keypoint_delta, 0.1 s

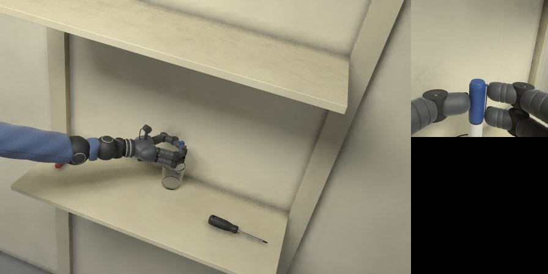R 53 775 1125, 93 10 36, 36 1 -93, 15, tips 0 -21 158, 15 17 159, -15 16 160. Camera 940, 9 53 84, 99 -17 0

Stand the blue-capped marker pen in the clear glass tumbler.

R500522499505501487494501515t500505498i500496498m500496498
